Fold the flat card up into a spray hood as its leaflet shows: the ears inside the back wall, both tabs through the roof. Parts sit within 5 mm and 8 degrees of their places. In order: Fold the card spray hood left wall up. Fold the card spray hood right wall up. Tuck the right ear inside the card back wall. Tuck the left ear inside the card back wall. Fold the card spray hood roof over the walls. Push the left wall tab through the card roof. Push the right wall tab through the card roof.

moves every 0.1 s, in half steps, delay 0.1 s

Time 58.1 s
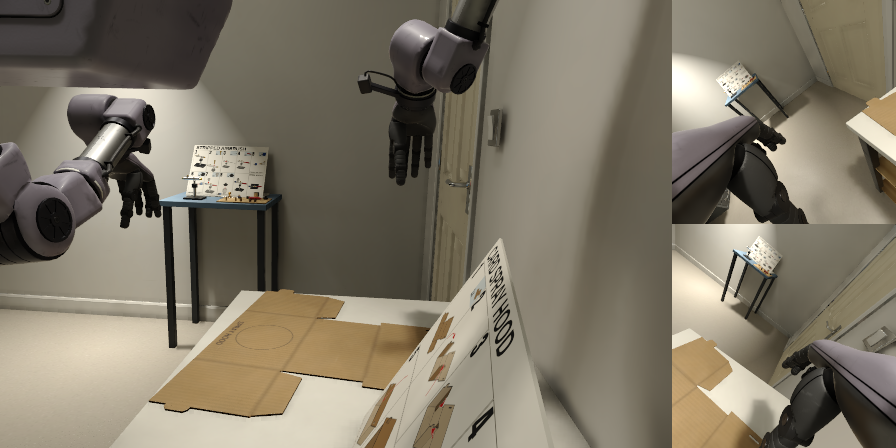C510 R532517465500600500510500599096t515488623i526605624m505606625r484606622l460602603e557409391 L405544492500600500490500400096t515512623i526395624m505394625r484394622l460398603e408528395

hold
B500501498
B501504494
B502509487
B503515480
B503519474
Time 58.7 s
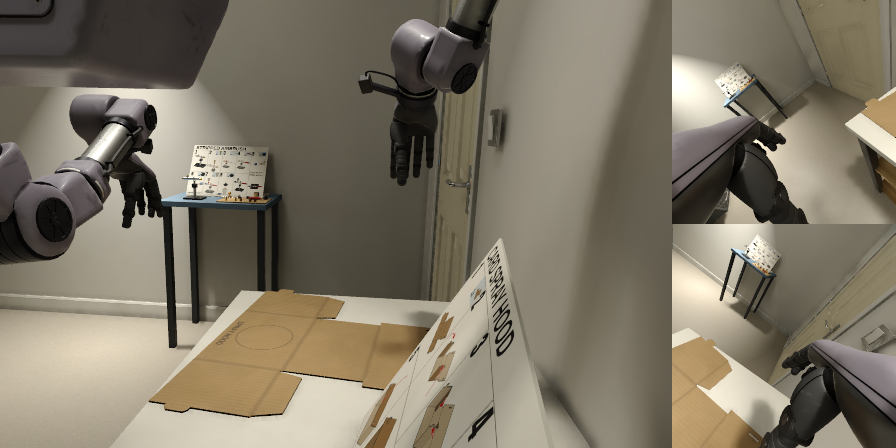C510 R532517464500600500512500599096t515488623i526605624m505606625r484606622l460602603e556409389 L406544493500600500488500401096t515512623i526395624m505394625r484394622l460398603e407528396

B504524468
B505528460
B506532455
B507536449
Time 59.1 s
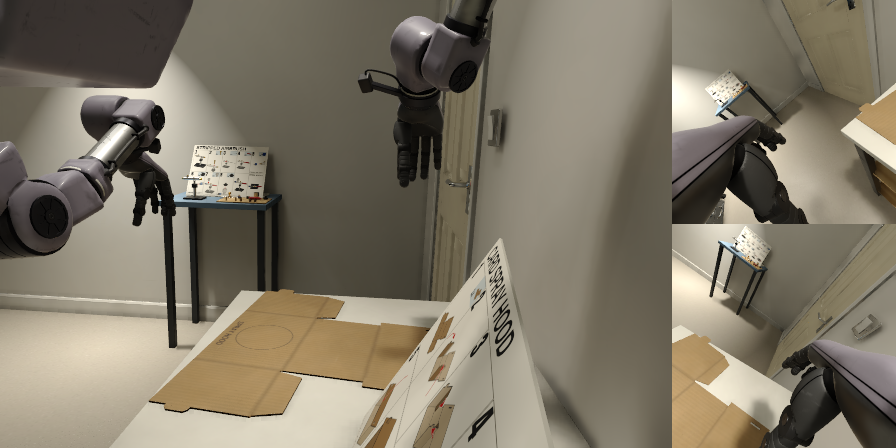C510 R534517458500600500521500598096t515488623i526605624m505606625r484606622l460602603e551409382 L411544498500600500479500402096t515512623i526395624m505394625r484394622l460398603e403528402

B508540444
B510545438
B511547434
B511550430
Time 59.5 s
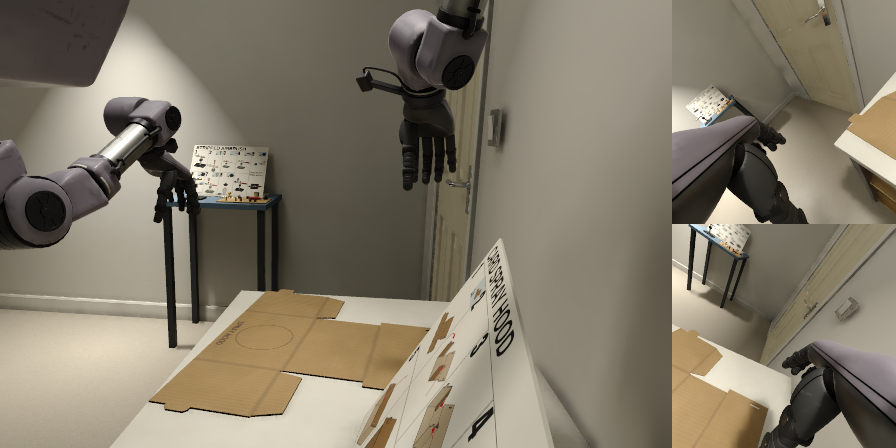C510 R536517447500600500536500593096t515488623i526605624m505606625r484606622l460602603e540409369 L421544507500600500464500407096t515512623i526395624m505394625r484394622l460398603e398528413

B512553425
B512555423
B513557419
B514558417
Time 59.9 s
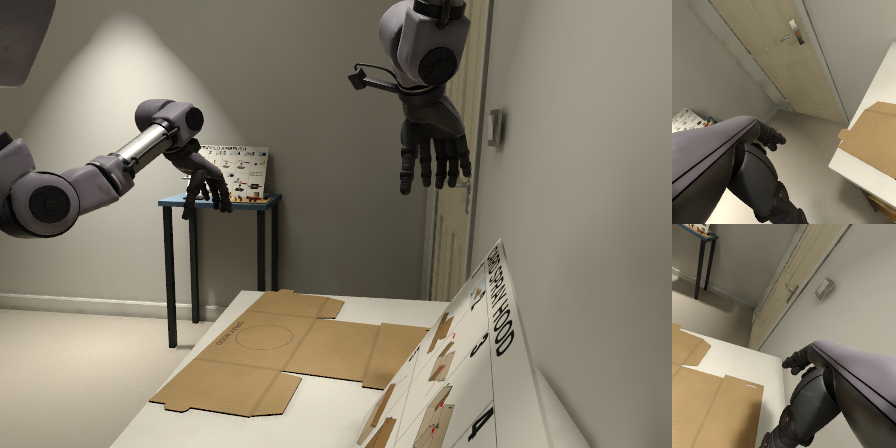C510 R535517433500600500555500583096t515488623i526605624m505606625r484606622l460602603e524409356 L436544515500600500445500416096t515512623i526395624m505394625r484394622l460398603e393528428

B515561414
B515563411
B515562412
B515563410
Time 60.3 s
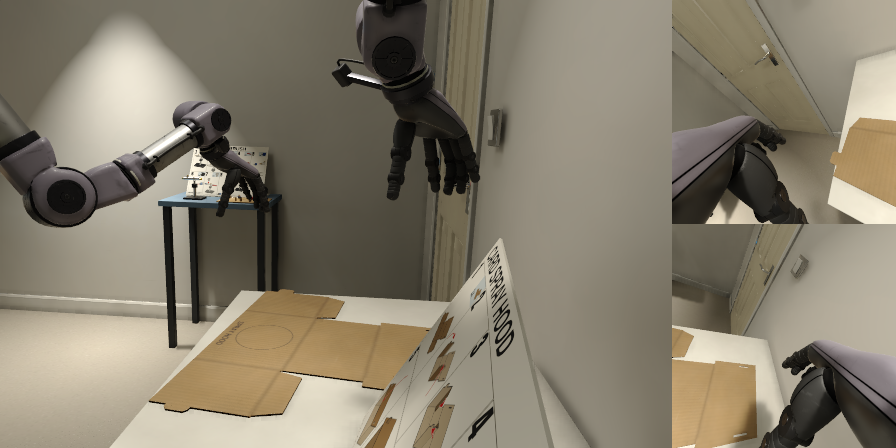C510 R531517417500600501574500568096t515488623i526605624m505606625r484606622l460602603e501409345 L454544521500600500426500432096t515512623i526395624m505394625r484394622l460398603e392528447

B515564410
B515563411
B515562413
B515562413
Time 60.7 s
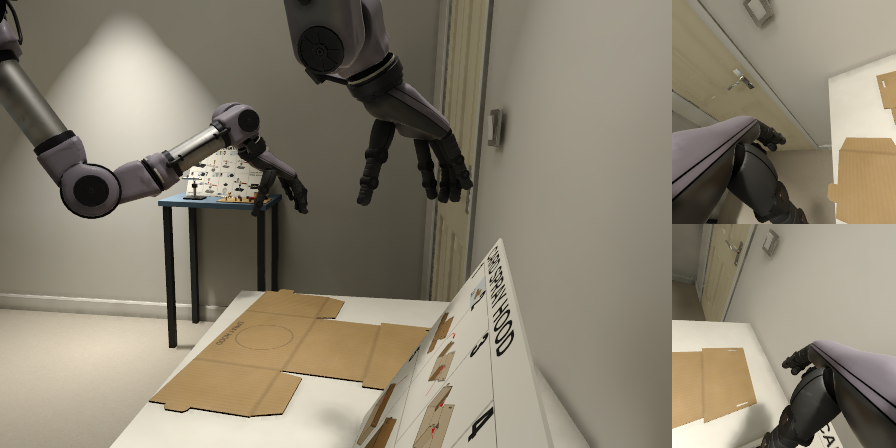C510 R523517402500600501589500546096t515488623i526605624m505606625r484606622l460602603e475409340 L475544522499600500412500453096t515512623i526395624m505394625r484394622l460398603e396528467

B514560416
B513557419
B513556420
B512553425
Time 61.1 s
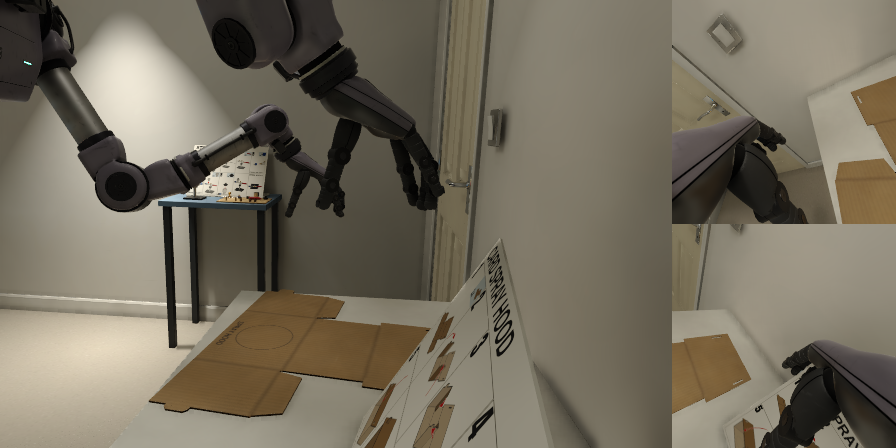C510 R512517390500600501597500523096t515488623i526605624m505606625r484606622l460602603e450409341 L495544518500600500403500477096t515512623i526395624m505394625r484394622l460398603e405528484

B512551428
B511548433
B510545437
B508541442
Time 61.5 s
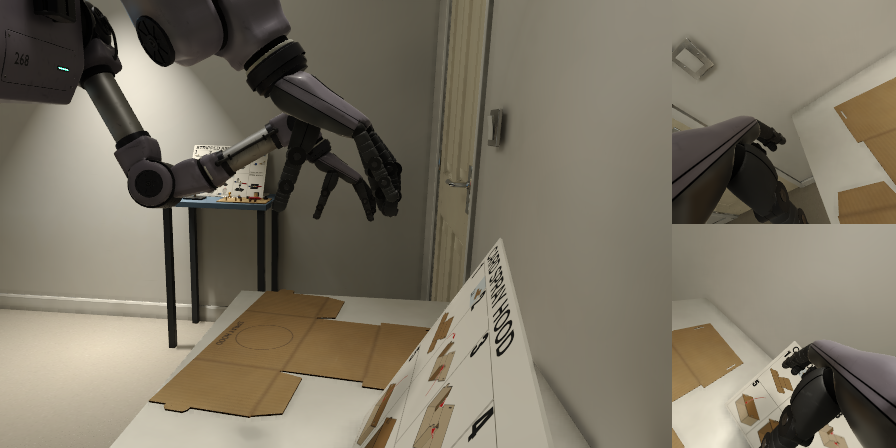C510 R500517382500600500600500502096t515488623i526605624m505606625r484606622l460602603e430409347 L511544511500600500400500497096t515512623i526395624m505394625r484394622l460398603e415528496

B507536448
B507533454
B506529459
B504525466
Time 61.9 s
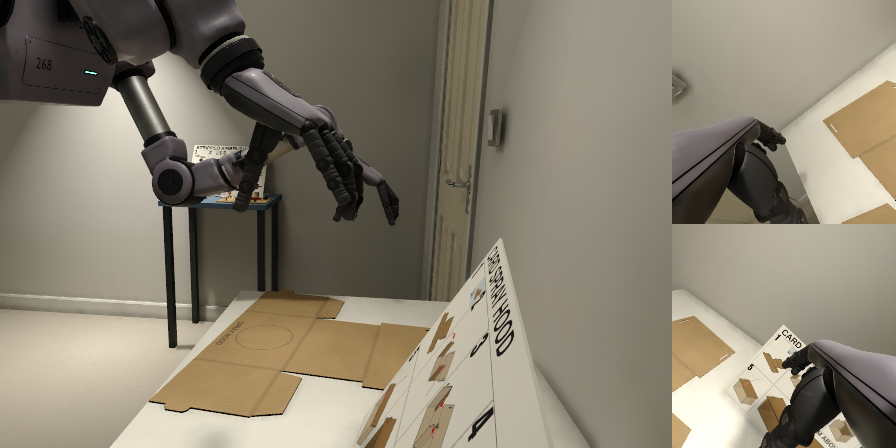C510 R490517378500600500599500487096t515488623i526605624m505606625r484606622l460602603e416409355 L521544503500600500401500513096t515512623i526395624m505394625r484394622l460398603e424528504

B503520472
B503516478
B502511484
B501506491
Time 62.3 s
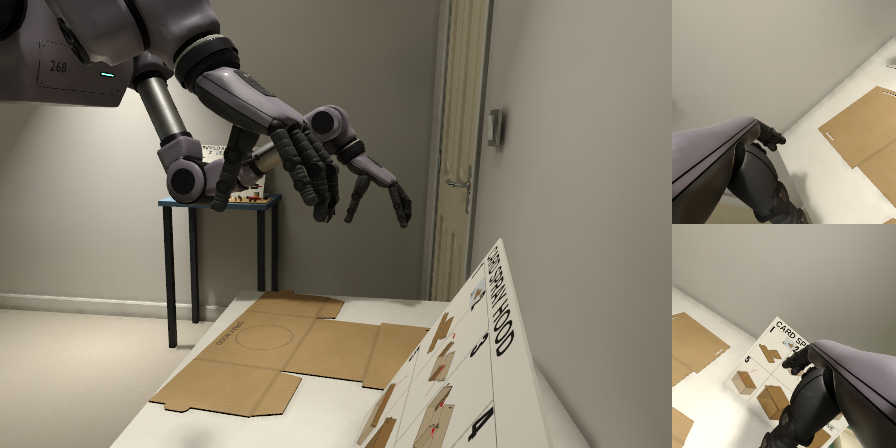C510 R485517376500600500598500478096t515488623i526605624m505606625r484606622l460602603e409409360 L526544499500600500402500522096t515512623i526395624m505394625r484394622l460398603e430528507

hold
hold
hold
hold
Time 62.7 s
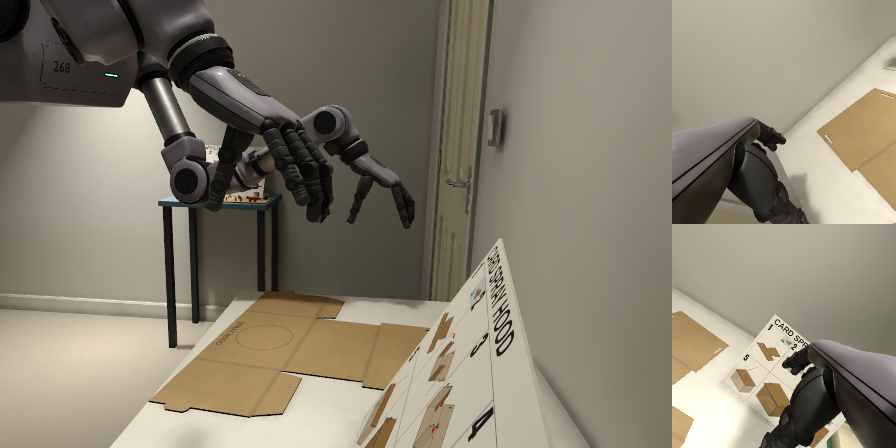C510 R484517376500600500597500477096t515488623i526605624m505606625r484606622l460602603e407409361 L527544498500600500403500523096t515512623i526395624m505394625r484394622l460398603e431528508

hold
Lm500512501r501507501l500501500
Lm500543488r503533498l504518506
Lm500558464r505561474l510548499
Li500501500m500541455r504552453l512560473
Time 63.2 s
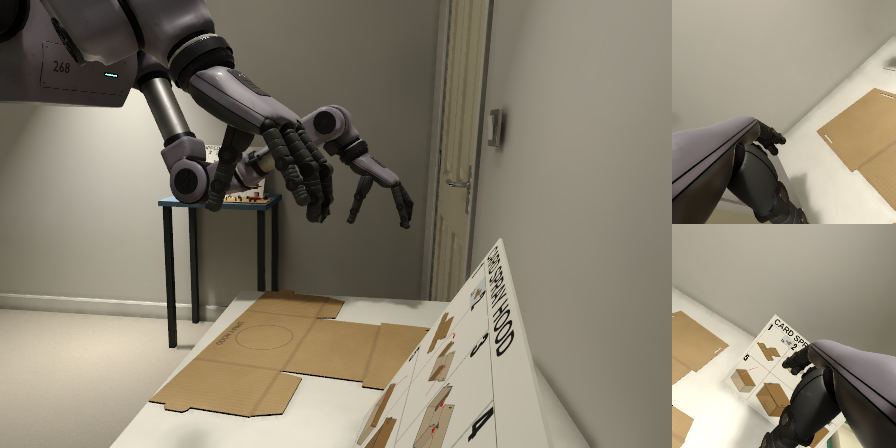C510 R484517376500600500597500477096t515488623i526605624m505606625r484606622l460602603e407409361 L527544498500600500403500523093t515512623i526395624m505414624r485407623l462404606e431528508

Lm500517467r501526452l507540454
Lr500506472l502513461
Li500499500m500502493r500501490
Lr500500496l500500494
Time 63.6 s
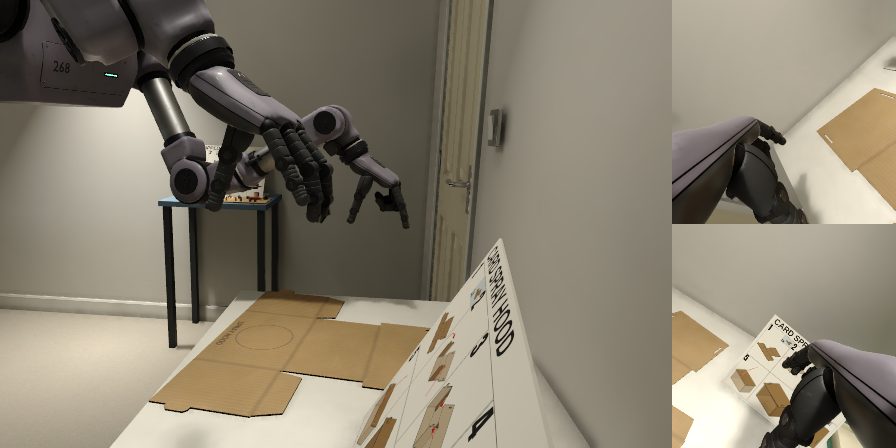C510 R484517376500600500597500477096t515488623i526605624m505606625r484606622l460602603e407409361 L527544498500600500403500523071t515512623i526396625m505456578r489460570l473463565e431528508

Rm500499500
Rm500488501r501494501l500499500 Lr500500499
Rm500457488r503467498l504482506
Rm500443464r505439474l510452499
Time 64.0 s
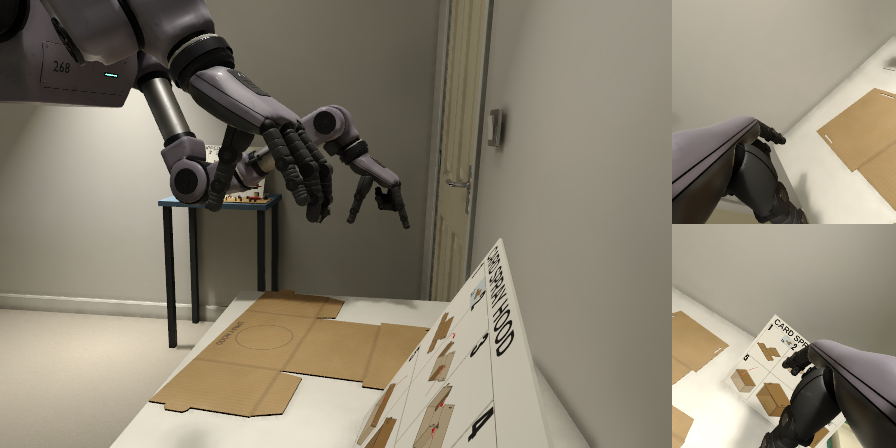C510 R484517376500600500597500477096t515488623i526605624m505603626r484605622l460601603e407409361 L527544498500600500403500523071t515512623i526395625m505457574r489460566l473463559e431528508

Ri500499500m500459455r504447453l512440473
Rm500482467r501473452l507460454
Rm500496487r500495472l502487461
Ri500501500m500498493
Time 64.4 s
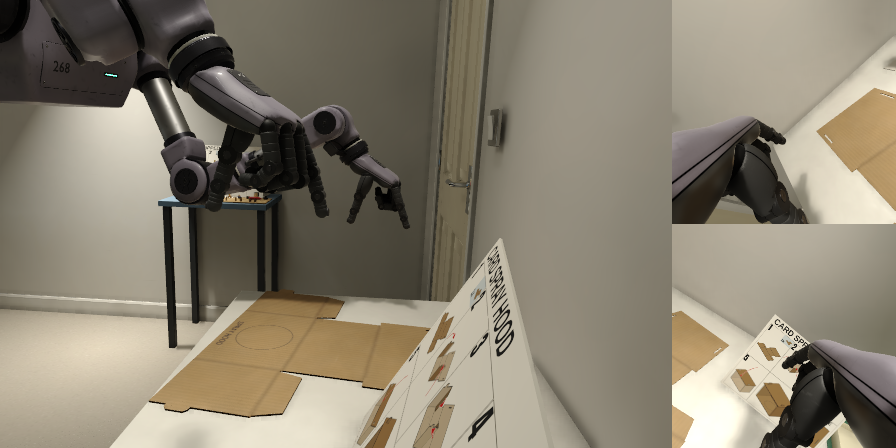C510 R484517376500600500597500477072t515488623i526604625m505545581r489540578l473537578e407409361 L527544498500600500403500523071t515512623i526395625m505457574r489460566l473463559e431528508

Rr500500496l500500494
Rm500500497
R500498496
R499492490500502498500
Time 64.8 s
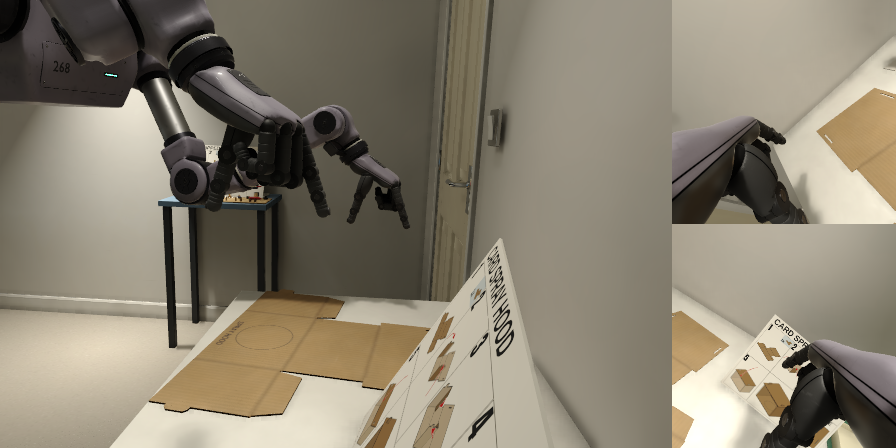C510 R484517376500600500597500477072t515488623i526605624m505543575r489540566l473537560e407409361 L527544498500600500403500523071t515512623i526395625m505457574r489460566l473463559e431528508

R498486482498502496500
R497480474498502496500
R495476468498504496500
R492472463498506496500
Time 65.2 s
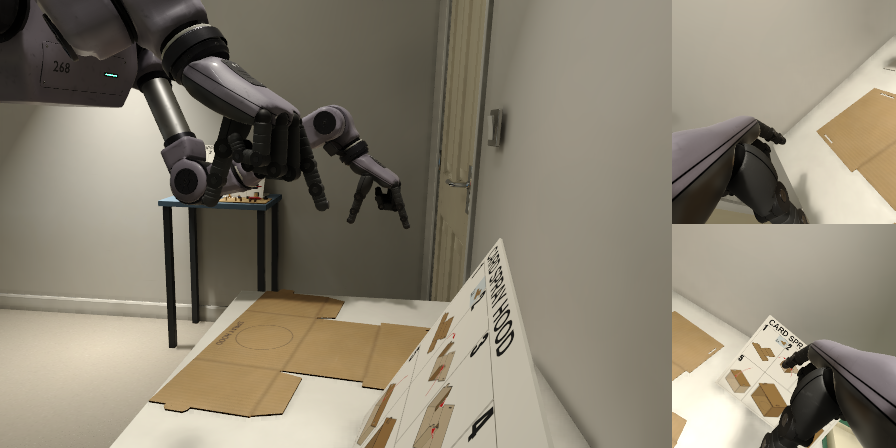C510 R483514372502600499597498476072t515488623i526605625m505543574r489540566l473537559e403409358 L527544498500600500403500523071t515512623i526395625m505457574r489460566l473463559e431528508

R488470457497506494500
R483470453
R477472454498504496500
R474474456500504498500
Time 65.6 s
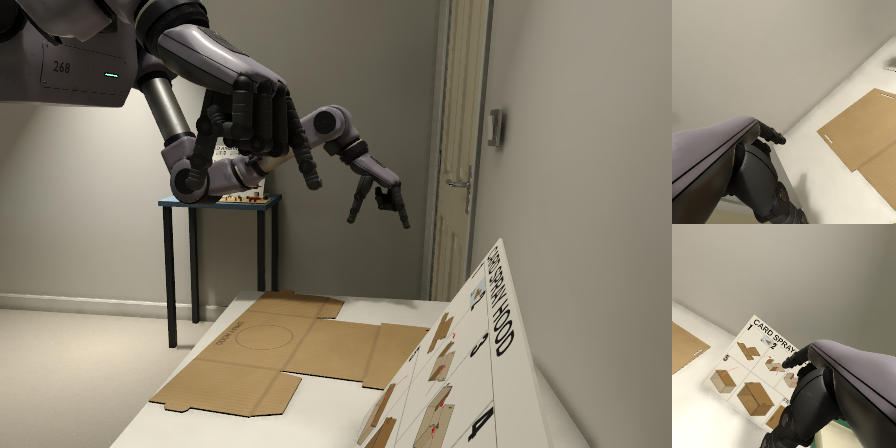C510 R481508364505600498596494472072t515488623i526605625m505543574r489540566l473537559e392412352 L527544498500600500403500523071t515512623i526395625m505457574r489460566l473463559e431528508

R468478461502502500500
R465484467504498500500
R462488478506494501500
R468484481506490499500
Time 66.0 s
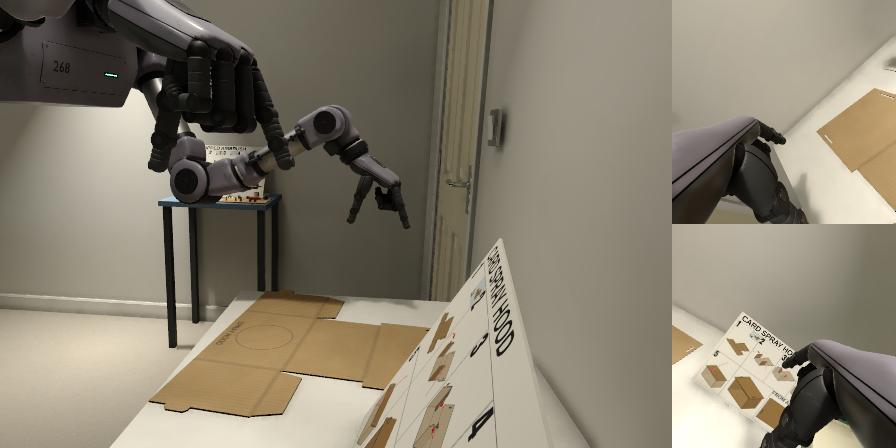C510 R475503356507600499595493471072t515488623i526605625m505543574r489540566l473537559e376421345 L527544498500600500403500523071t515512623i526395625m505457574r489460566l473463559e431528508

R481466474501488494500
R492448465495486488500
R501438466495482486500
R504440480494478484500
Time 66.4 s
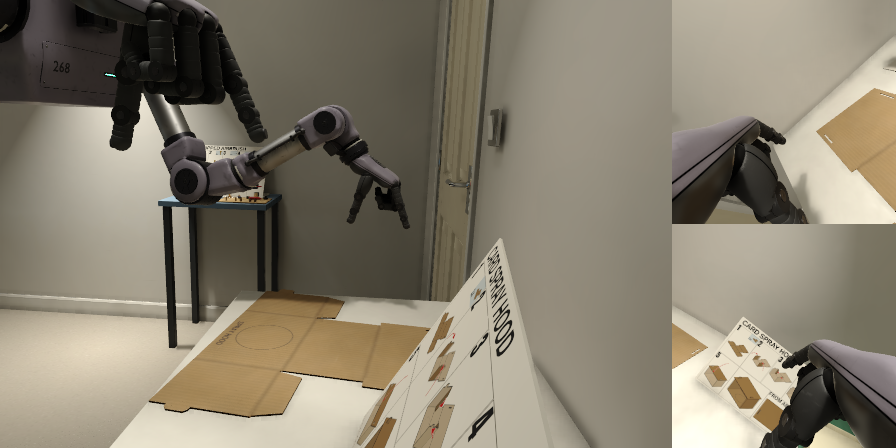C510 R470497350511599501597490479071t515488623i526605625m505543574r489540566l473537559e361437340 L527544498500600500403500523071t515512623i526395625m505457574r489460566l473463559e431528508

R505450491495472486500
R495482492490466497500e506616501
R476534480481466516500e523624508
R468580481479462528500e534630515 Le500500500
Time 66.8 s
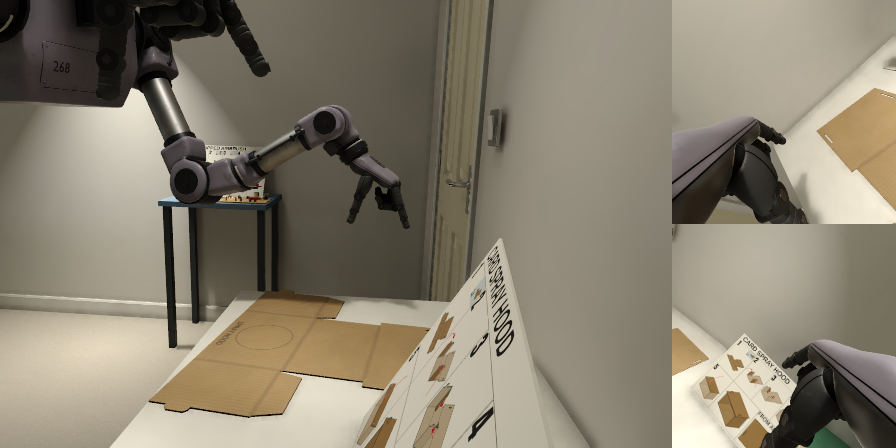C510 R471487347518598499598482499071t515488623i526605625m505543574r489540566l473537559e357457339 L527544498500600500403500523071t515512623i526395625m505457574r489460566l473463559e431528508

R477608486483460528500
R492618499492460519500
R501628514497462512500
R503622528499462510500
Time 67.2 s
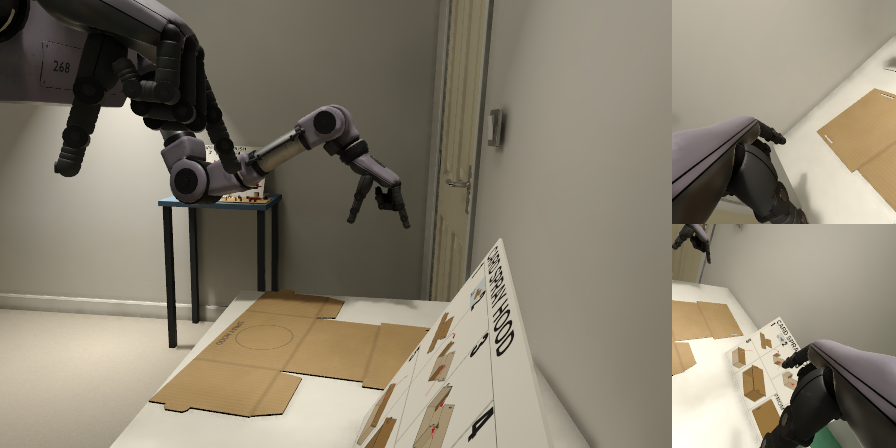C510 R466507345504600492596499527071t515488623i526605625m505543574r489540566l473537559e364484344 L527544498500600500403500523071t515512623i526395625m505457574r489460566l473463559e431528508

R504620542501460508500
R506616556503458508500
R505608566505458506500
R507596572506458501500
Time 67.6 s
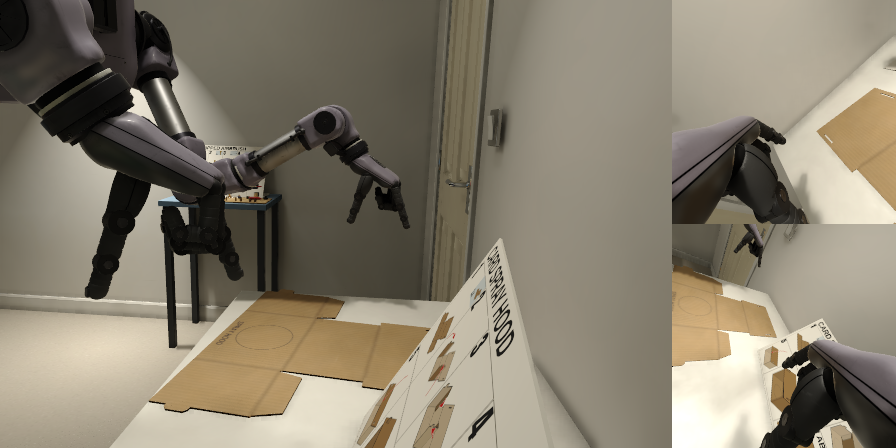C510 R467532353500600494584503554071t515488623i526605625m505543574r489540566l473537559e372506356 L527544498500600500403500523071t515512623i526395625m505457574r489460566l473463559e431528508

R506592580508458501500
R506582582510460499500
R504570582510462497500
R502558580510464497500
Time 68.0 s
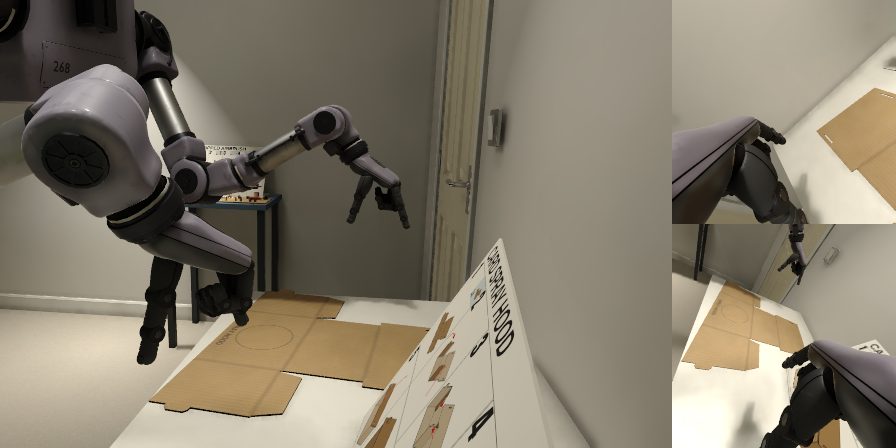C510 R469551370500600500565500576071t515488623i526605625m505543574r489540566l473537559e380521372 L527544498500600500403500523071t515512623i526395625m505457574r489460566l473463559e431528508

R504550578510468497500
R503540570510472495500
R502534564510474495500
R502528556508478495500
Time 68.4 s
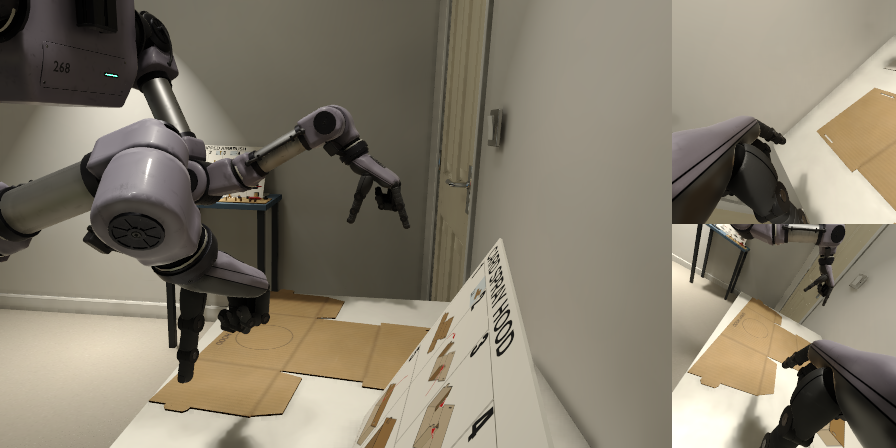C510 R470562386503600507545492589071t515488623i526605625m505543574r489540566l473537559e385528385 L527544498500600500403500523071t515512623i526395625m505457574r489460566l473463559e431528508

R502520544506484497500
R501514532506488497500
R500506518
R499502510
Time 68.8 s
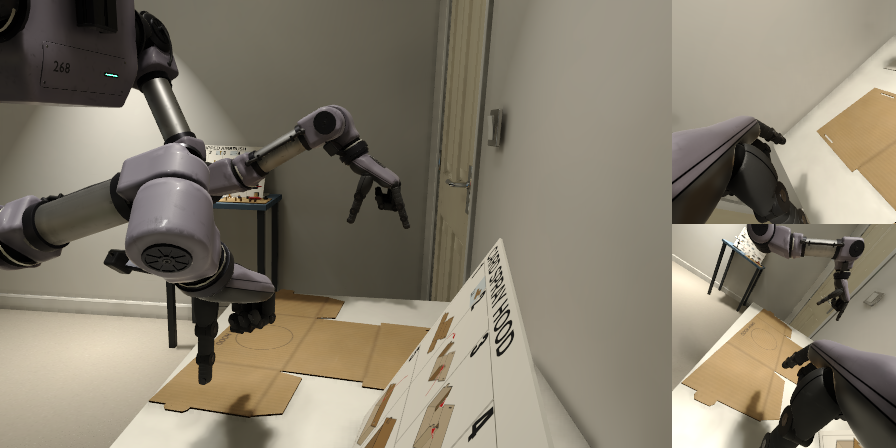C510 R470567396504599513533487594071t515488623i526605625m505543574r489540566l473537559e388531392 L527544498500600500403500523071t515512623i526395625m505457574r489460566l473463559e431528508

R500500502500498500500
R500500500
R500500500500500500500
R500500500 Lt500499500i500501500
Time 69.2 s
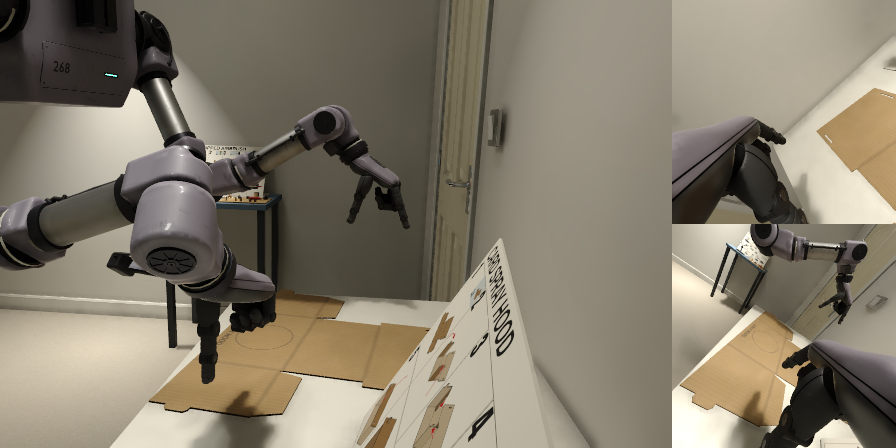C510 R470567397504599513531486594071t515488623i526605625m505543574r489540566l473537559e389531393 L527544498500600500403500523071t515512623i526395625m505457574r489460566l473463559e431528508

L490518505502516504500t500496501i500504501
L481542510503540510500t500493501i499507501
L471556515503554512500t500491501i499509501
L468554517501558510500t500490500i499510500
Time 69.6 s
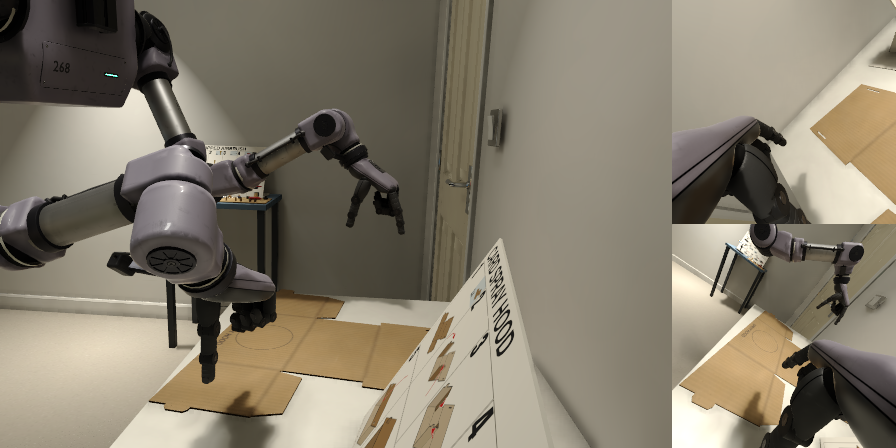C510 R470567397504599513531486594071t515488623i526605625m505543574r489540566l473537559e389531393 L525548499497600502406496535065t515508624i525400626m505457574r489460566l473463559e431529512

L464550518499560508500t500490498i499510497
L462546520497560506500t500490492i499510492
L460540520494560503500t500490488i499509488
L458536520492560501500t500490487i499509488
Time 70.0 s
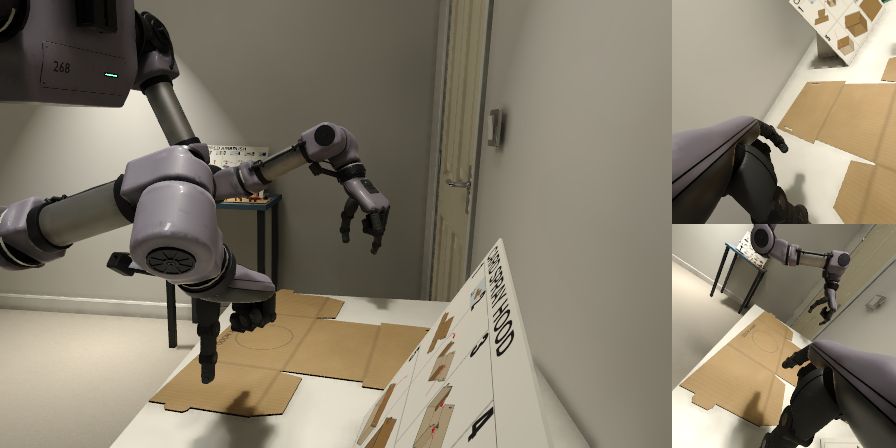C510 R470567397504599513531486594071t515488623i526605625m505543574r489540566l473537559e389531393 L518558502492600505430491570043t515494622i524415622m505457574r489460566l473463559e430532524

L456530520490560499500t500494496i500501500
L456526520488560499500t500490499i499509498m500500498r500500498l500499499
L456520520486560497500t500500497i500501496m500499500r500500499l500499500
L454514523483558496500t500500497i500501495r500500501
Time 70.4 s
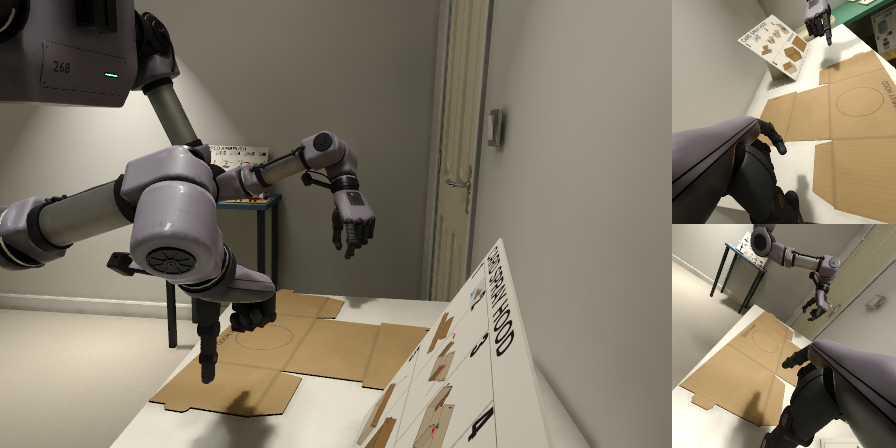C510 R470567397504599513531486594071t515488623i526605625m505543574r489540566l473537559e389531393 L509565506494600501466497594028t515483612i524423615m505457574r489460566l473462559e428533537

L452510523479558492500t500504499i500496499m500500501r500500501l500500501
L452504523477556490500t500500499i500500499
L466502518481540494500
L485500508492518499500
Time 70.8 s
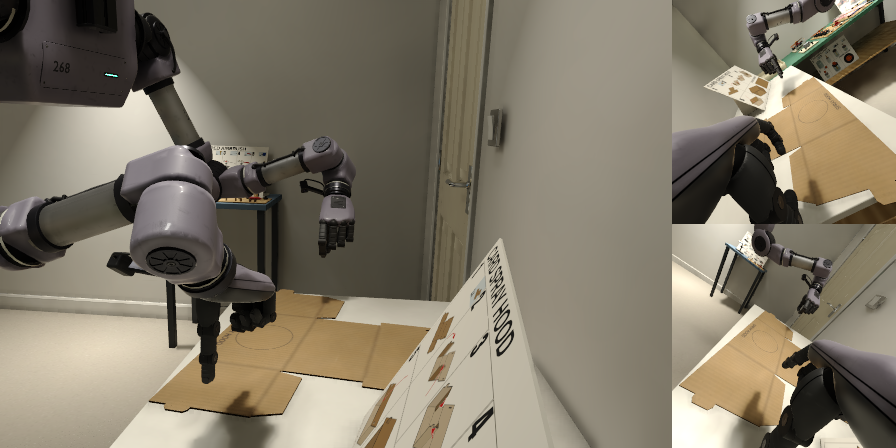C510 R470567397504599513531486594071t515488623i526605625m505543574r489540566l473537559e389531393 L499567511498599490507510599029t515484609i524423610m505456574r489460566l473462560e426532549

hold
hold
R498510502t500501500i500499500 L498508502
R496520502t500504501i500496501 L496518504
